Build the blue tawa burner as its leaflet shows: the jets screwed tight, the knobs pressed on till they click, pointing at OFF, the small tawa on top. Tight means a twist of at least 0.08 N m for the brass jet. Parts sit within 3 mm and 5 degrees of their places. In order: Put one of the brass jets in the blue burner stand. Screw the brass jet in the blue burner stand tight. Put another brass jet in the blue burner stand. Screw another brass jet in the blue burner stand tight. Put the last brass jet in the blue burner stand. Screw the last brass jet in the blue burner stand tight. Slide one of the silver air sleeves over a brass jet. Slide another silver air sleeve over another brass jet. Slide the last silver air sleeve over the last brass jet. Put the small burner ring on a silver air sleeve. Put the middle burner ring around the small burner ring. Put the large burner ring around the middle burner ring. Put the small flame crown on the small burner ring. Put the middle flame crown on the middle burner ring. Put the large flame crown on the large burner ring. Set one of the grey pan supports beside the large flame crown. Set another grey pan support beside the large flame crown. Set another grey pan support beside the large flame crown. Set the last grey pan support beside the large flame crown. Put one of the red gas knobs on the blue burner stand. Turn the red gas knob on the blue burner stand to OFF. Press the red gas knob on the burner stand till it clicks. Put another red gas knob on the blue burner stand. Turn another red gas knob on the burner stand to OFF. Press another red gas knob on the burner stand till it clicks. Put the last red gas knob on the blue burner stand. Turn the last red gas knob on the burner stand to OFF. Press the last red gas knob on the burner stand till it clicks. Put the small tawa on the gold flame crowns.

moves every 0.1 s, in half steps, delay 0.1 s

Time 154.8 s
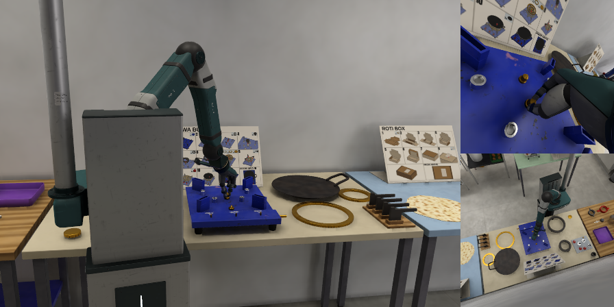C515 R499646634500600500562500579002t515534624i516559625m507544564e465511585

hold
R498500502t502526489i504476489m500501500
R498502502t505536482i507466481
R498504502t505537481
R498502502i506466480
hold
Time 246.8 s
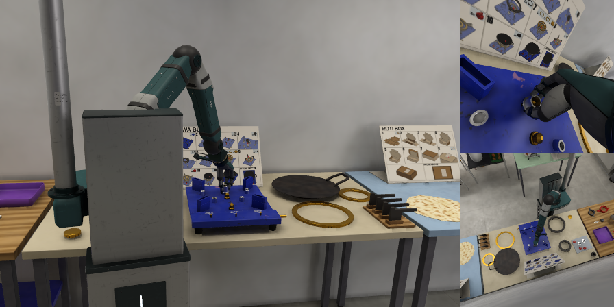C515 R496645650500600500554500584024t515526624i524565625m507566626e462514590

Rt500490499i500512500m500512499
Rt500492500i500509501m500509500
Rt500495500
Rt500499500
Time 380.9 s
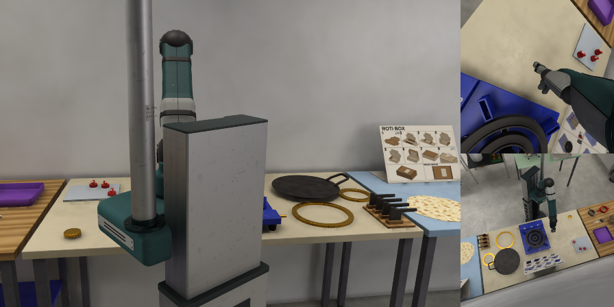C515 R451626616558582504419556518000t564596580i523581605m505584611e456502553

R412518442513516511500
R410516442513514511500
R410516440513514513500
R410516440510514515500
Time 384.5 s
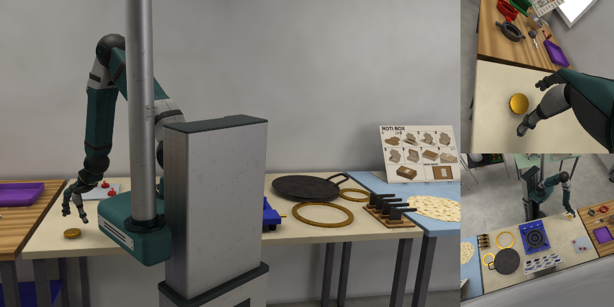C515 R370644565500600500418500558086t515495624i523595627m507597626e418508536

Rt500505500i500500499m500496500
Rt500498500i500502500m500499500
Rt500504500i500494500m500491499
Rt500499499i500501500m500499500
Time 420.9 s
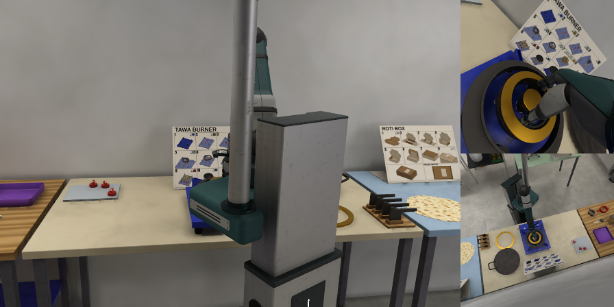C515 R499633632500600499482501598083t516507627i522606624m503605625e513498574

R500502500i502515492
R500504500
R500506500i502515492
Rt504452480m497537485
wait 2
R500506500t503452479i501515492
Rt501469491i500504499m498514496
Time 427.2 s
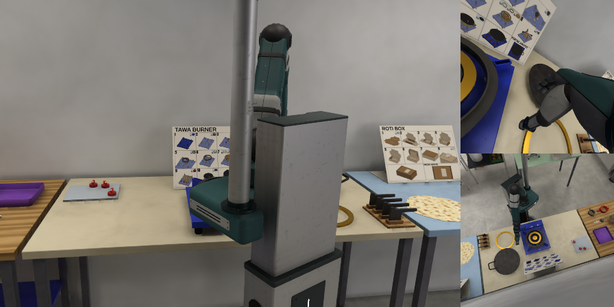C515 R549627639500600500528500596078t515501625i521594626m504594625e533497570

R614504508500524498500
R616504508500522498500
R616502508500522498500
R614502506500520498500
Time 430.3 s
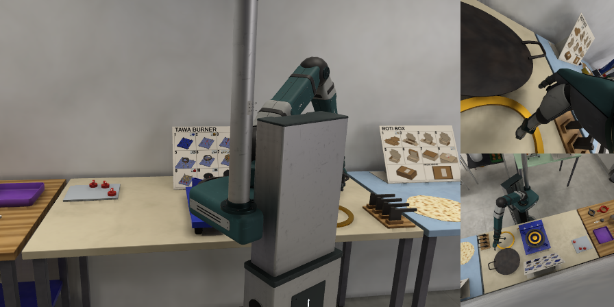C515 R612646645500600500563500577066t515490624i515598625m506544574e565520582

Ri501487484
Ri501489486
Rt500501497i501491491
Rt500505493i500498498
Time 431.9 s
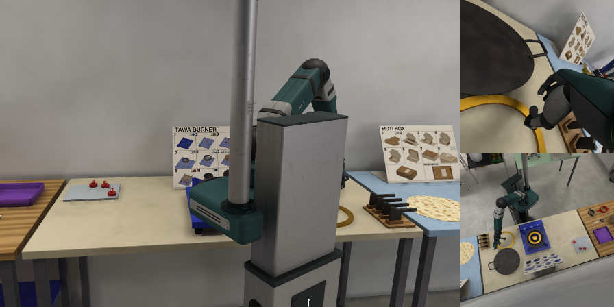C515 R612649645500600500563500577019t517523606i517571607m506543574e566521582

R500556500
R500540500
R498528498
R500516500
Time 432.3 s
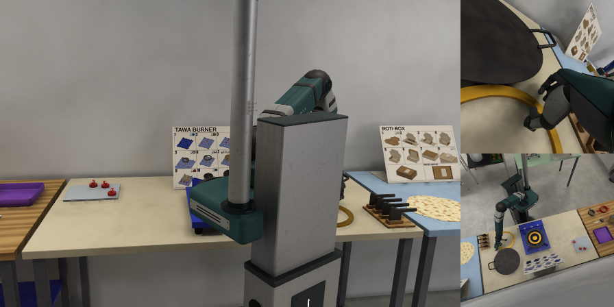C515 R612661645500600500563500577021t517522606i517572607m506544574e570531587

hold
hold
hold
R500502500
R500506500
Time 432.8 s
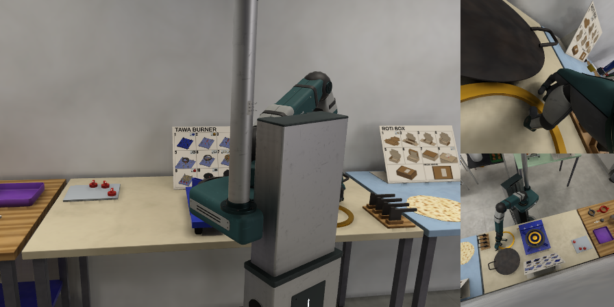C515 R612662645500600500563500577021t517522606i517572607m506544574e570532587

R500510500
R498510500
R498510500
R498510498
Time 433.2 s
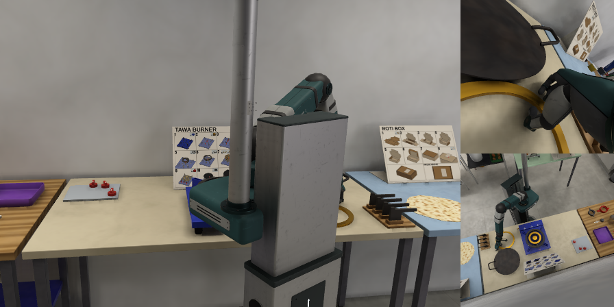C515 R612664645500600500563499577021t517522606i517572607m506544574e570533588

R500500500
hold
R500500500i500500501
hold
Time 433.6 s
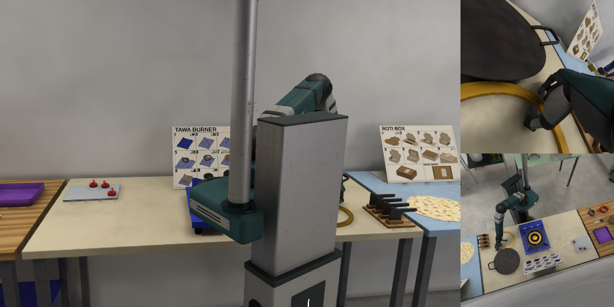C515 R612663645500600500563500577021t517521606i517572607m506544574e570533588

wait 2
Rt500505500i500495500
R498502498
Ri500495500
Rt500502500i500495500
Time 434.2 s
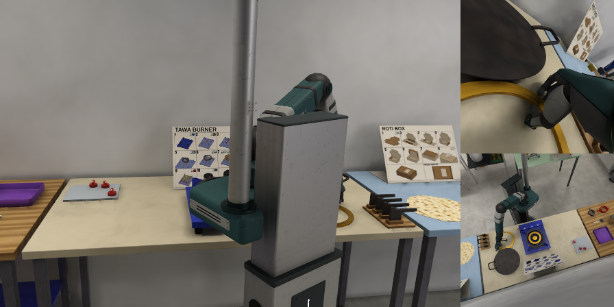C515 R612663645500600500563500577015t517526606i517568607m506544574e570533588

hold
Rt500502500i500495500
Rt501503500i501496500
Ri501496500
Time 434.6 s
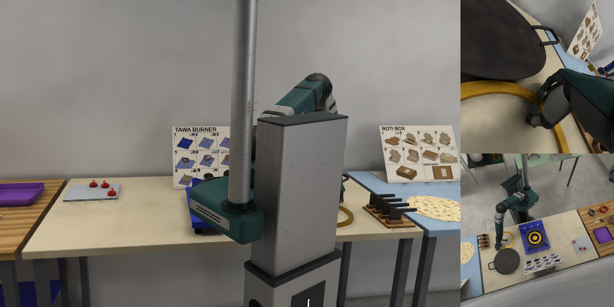C515 R612663645500600500563500577010t517528606i518562607m506544574e570533588

Rt500503500i500496500
R500502500t500498500i500496501
Ri500498501
Rt501507497i501495497m500500499
R500504500t502516493i503488492m500500497
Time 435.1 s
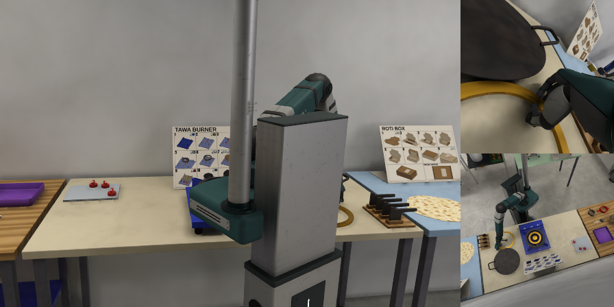C515 R612663645500600500563499577008t517528606i518559608m506544574e570533588

Rt502522490i504483488
Rm500500497
Rt501521489i501481488m500500497
Rm500500497
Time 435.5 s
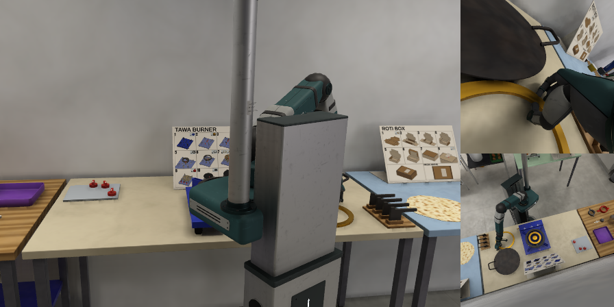C515 R612663645500600500563499577005t517531607i519559608m506544571e570533588

Rm500500497
hold
Rm500500497
hold
Rm500500497
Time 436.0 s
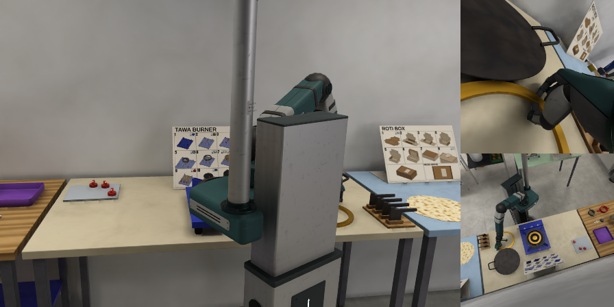C515 R612663645500600500563499577005t517532607i519560608m506544566e570533588

hold
R500500500500500500500
R502500498t504520488m500501498
R505498494500502500500
R503498486
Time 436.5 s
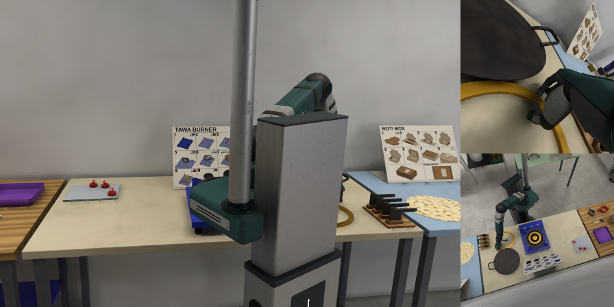C515 R612663645501600500563499578005t517532607i519560608m506544564e570533588

R502498480500504500500
R501498474
R501498472500504500500i504480486
R501496470500504500500
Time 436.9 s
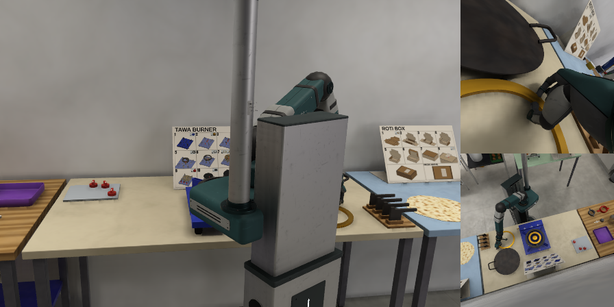C515 R612663641501600501565499576005t518532607i519560609m506545562e571532586

R501496472500504500500
R502498480
R501496492
hold
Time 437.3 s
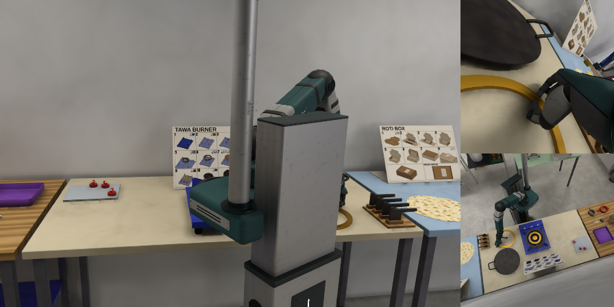C515 R612663636501600501567499575005t518532607i518560609m506545562e572530584

hold
hold
hold
R502498498
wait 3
R498492504502500498500
R493484509505498494500
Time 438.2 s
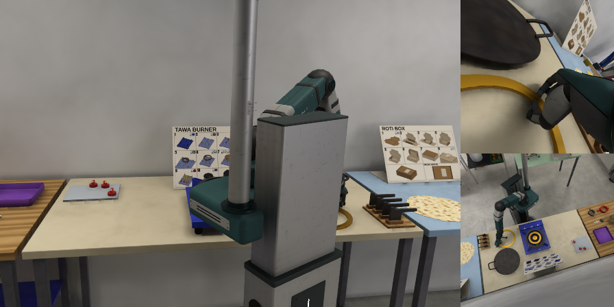C515 R612663636501600501567499575005t518532607i518560609m506545562e572530584

R491472511509498491500
R493462511513498487500
R497448506520500484500
R502436502524500480500
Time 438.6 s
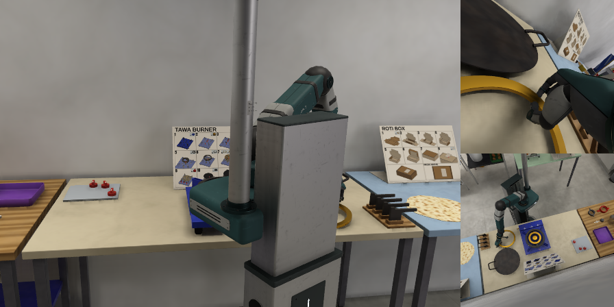C515 R611658638507599507565490576005t518532607i518560609m506545562e569527584

R504432498526502479500
R506434497527502477500
R508434497527502477500
R508434499527502477500
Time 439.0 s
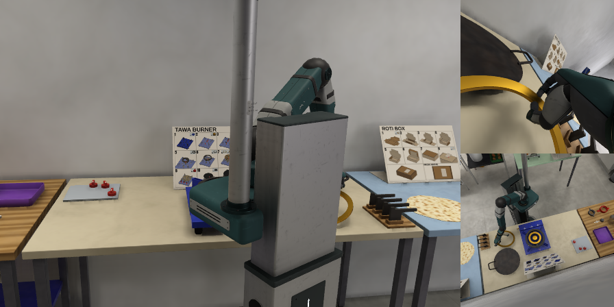C515 R612643639522594526562466571005t519532607i518560609m506545562e567520581

R506436499529502477500
R506438499529502475500
R508444499529502475500
R508448499527502475500t501520487
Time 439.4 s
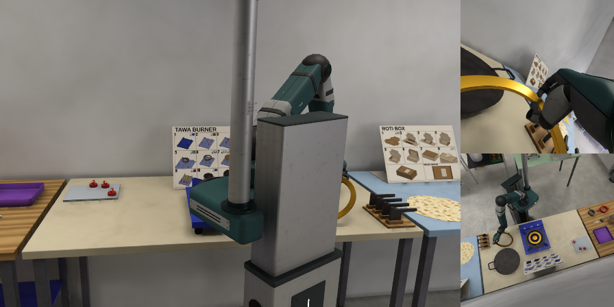C515 R614629639539581544554442561005t519532607i518560609m506545562e566518579

R506452499527502475500
R504452500529500475500
R504458502529500477500
R504462504529500477500
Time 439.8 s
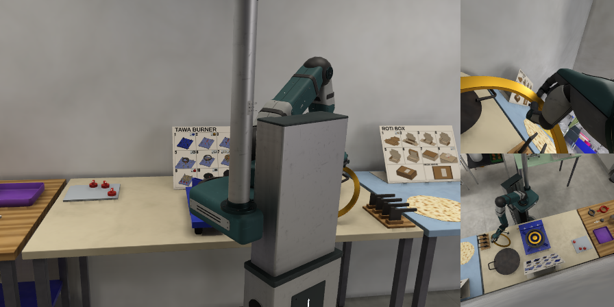C515 R616618640552562558541422546005t519532607i518560609m506545562e568521580

R504466504529500475500
R504470504529500475500
R504474504529500475500
R504474504527500477500
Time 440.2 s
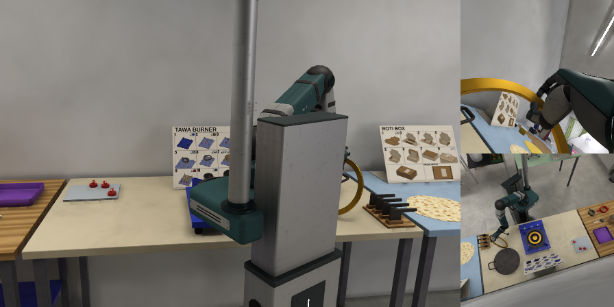C515 R618609641562535570524406526005t519532607i518560609m506545562e572530584

R502458502518500486500
R502440500509500493500
R500428498
R498426498
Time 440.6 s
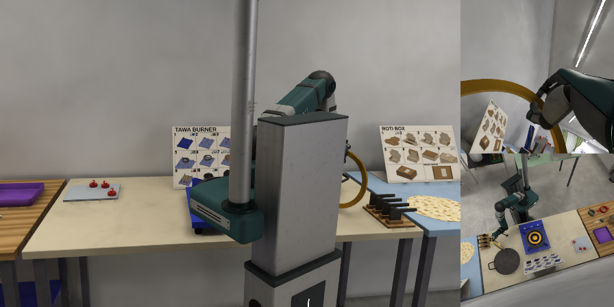C515 R619600642565521573514402516005t519531608i518559608m506545562e572530584

R500426500
R500428498
R500428498500500502500
R500428498
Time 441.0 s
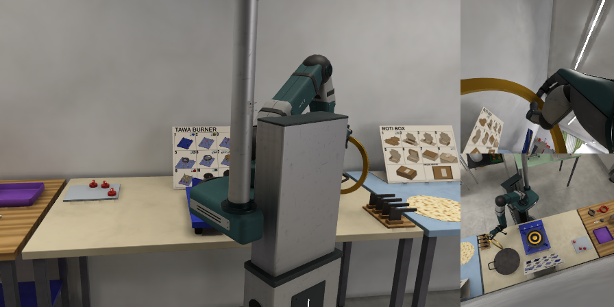C515 R619583642565521573514402516005t519531608i518559608m506545562e564514576

R500428498t500520486
R500430498
R500438498
R498450498
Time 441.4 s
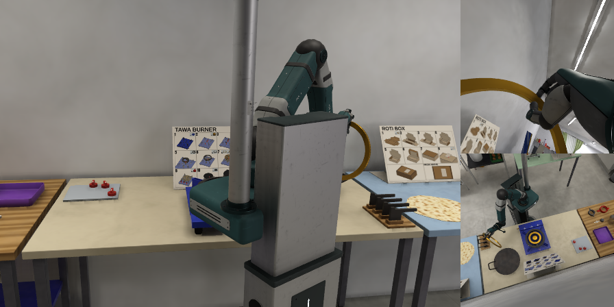C515 R619570642565521573514402516005t519531608i518559608m506545562e559506570

R500470500
R500488500
hold
hold
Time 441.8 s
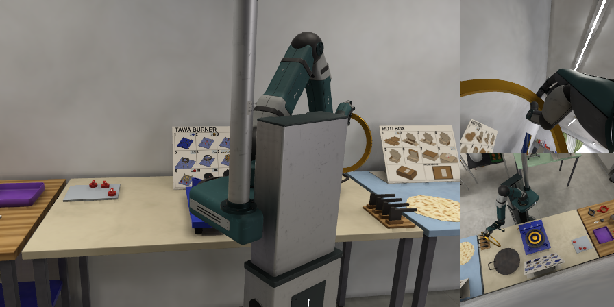C515 R619564642565521573514402516005t519532608i518559608m506545562e556502566

hold
B493500505
B482500514
B469499525
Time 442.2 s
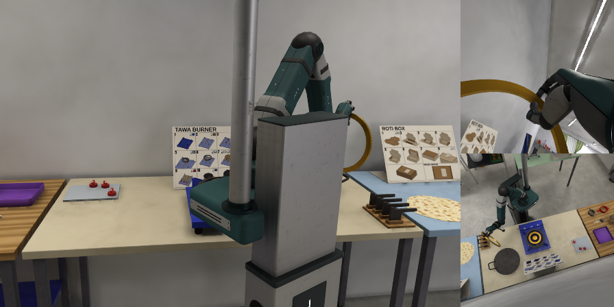C515 R618564642564521574514402516005t519532608i518559608m506545562e557502564

R503496492 B458499533
R498496498 B448498540
B441498545
B437497548
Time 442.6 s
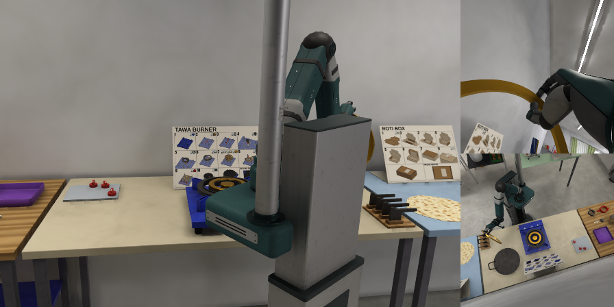C515 R617564636556521580512402517005t519532608i518559608m506545562e562502555

R500498498 B436497550
B437497549
B442498544
B449498539
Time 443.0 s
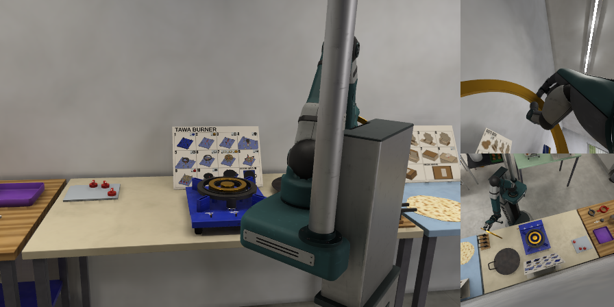C515 R617564626544521587510402519005t519532608i518559608m506545562e574502539

B458499532
B469499523
Rt499520486 B482499514
R500498500
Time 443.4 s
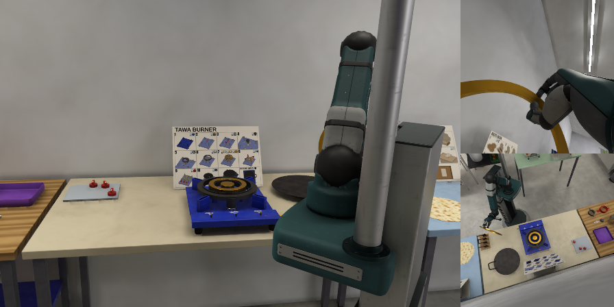C515 R618564621536521591508402519005t518532608i518559608m506545562e584502529

hold
hold
hold
R494498497
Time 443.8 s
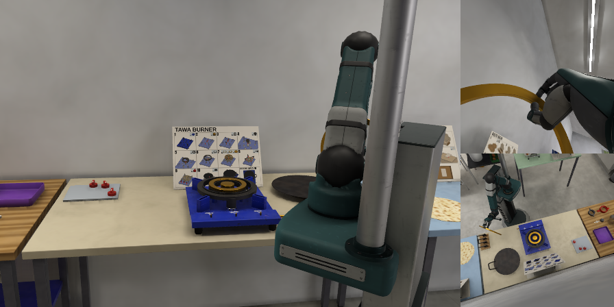C515 R618564621536521591508402519005t517532608i518560608m506545562e585502528

R482500498500498500500
R474500495500496500500
R468500495498494502500
R454502493498492502500
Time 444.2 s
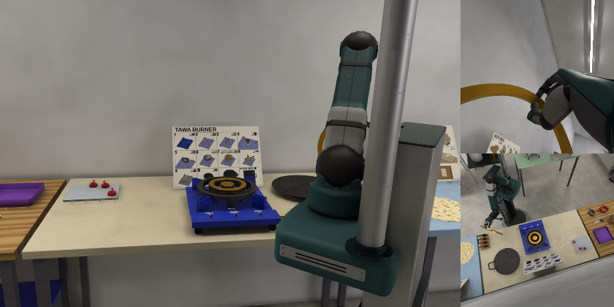C515 R614564621534521592507402519005t517532608i518560608m506545562e584502529

R437504491500488500500
R422506492500486500500
R414506491498484500500
R411506490498482500500
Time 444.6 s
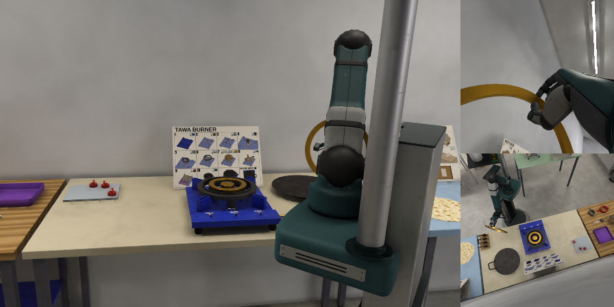C515 R600565619526521594506402520005t517532608i518560608m506545562e580501529

R411506490500482502500
R409506490500482502500
R409506490498480500500
R409506490500480500500
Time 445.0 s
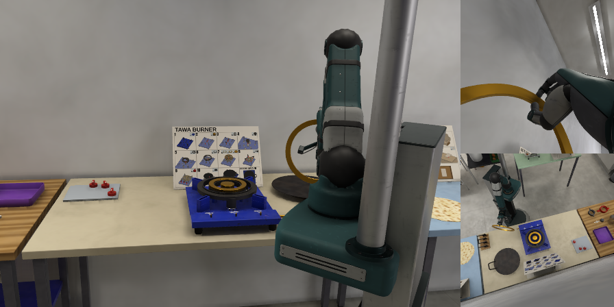C515 R581567617513521597503402521005t517532608i518560608m506545562e573500530

R409506490500480500500
R409506490498480500500
R409506490498480500500
R409506490500480500500
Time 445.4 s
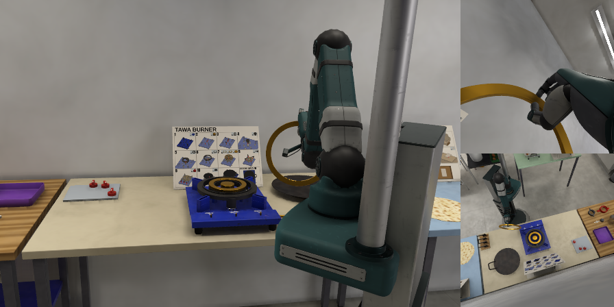C515 R561569615499521598500402521005t517532608i518560608m506545562e567501531

R409508490500480500500
R409506490498480500500
R409506490498480500500
R409506490500480502500
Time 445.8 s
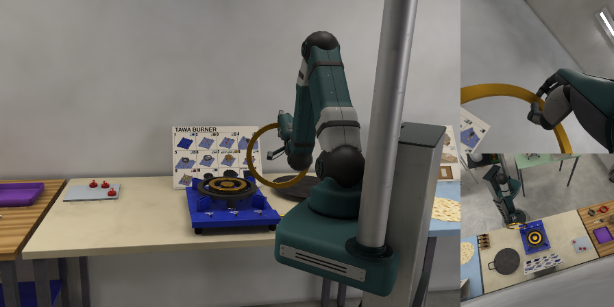C515 R542571614485521597497402521005t517532608i518560608m506545562e559502532

R409506490500480502500
R409506490498480500500
R411506488498482500500
R417508489500482500500
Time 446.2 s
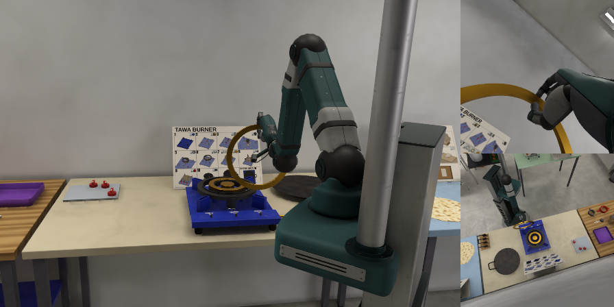C515 R523572612472521594495402520005t517532608i518560608m506545562e551504533

R424510492500484500500
R446514494498490500500
R470516495498494500500t501521485i504480487
R487510495
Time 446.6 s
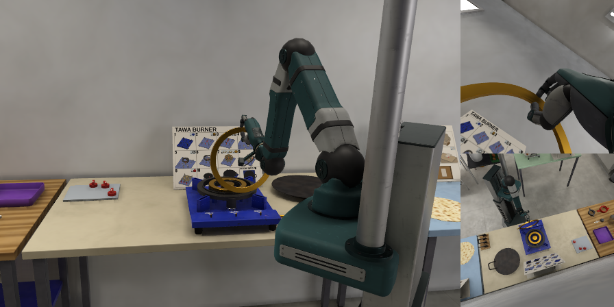C515 R509576611463521590493402519005t517532608i518560608m506545562e544508535

hold
R498498498
hold
R500500500
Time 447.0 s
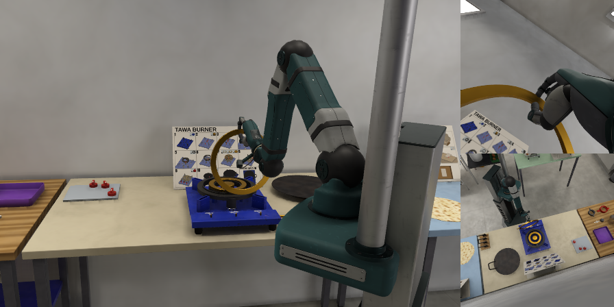C515 R508577610462521590493402519005t516532607i519560609m506545562e543509535

R502508500
R500518502
R494522515
R487520531498500498500
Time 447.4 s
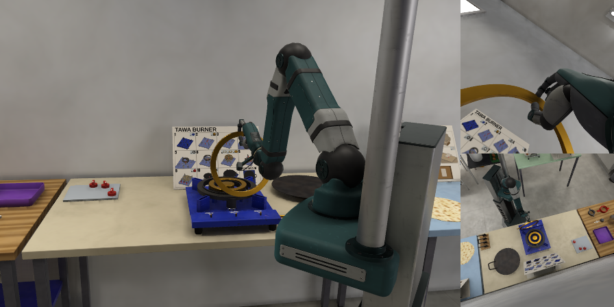C515 R508580612462521590493402519005t516532607i519560609m506545562e542512538

R481514542492500495500
R479510550485500492500
R478510552479500492500
R478514554473500489500t502520486
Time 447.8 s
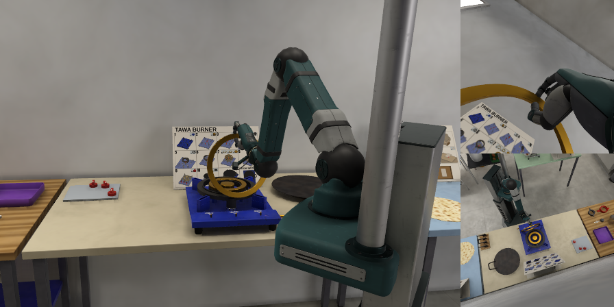C515 R503584622463530588489405528005t516532607i519560609m506545562e542513539

R478518552471500487500
R479518550469500487500
R481522550469500487500
R481524548469500487500
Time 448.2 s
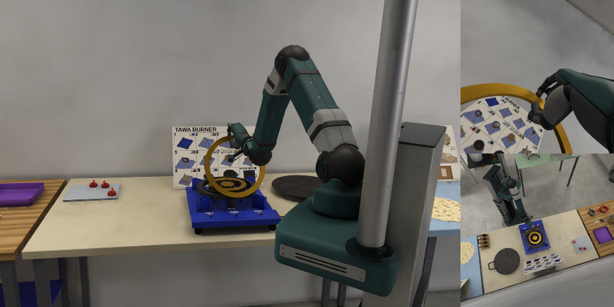C515 R498590634467551580481414547005t516532607i519560609m506545562e542512538

R481530546469500487500
R481532544469500487500
R483534542469500487500
R484536540469500487500
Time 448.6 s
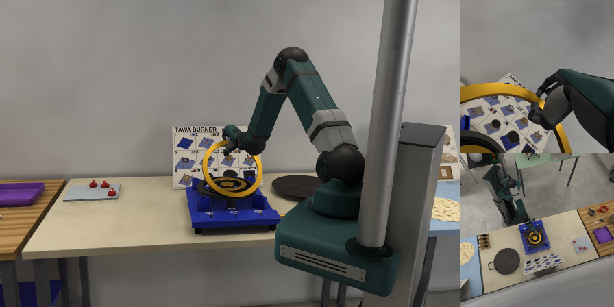C515 R494598643473570566473429565005t516532607i519560609m506545562e541514540

R486540539469500487500
R486542539469500489500
R486546535469500489500
R488546533471500487500
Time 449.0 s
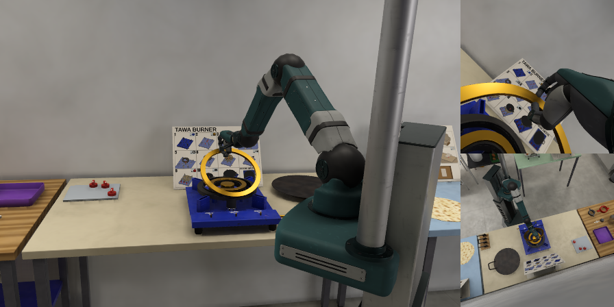C515 R491608650479584551468445577005t516532607i519560609m506545562e540518543

R489546529473500487500
R491542525475500489500
R494534519479500492500
R497524512485500494500
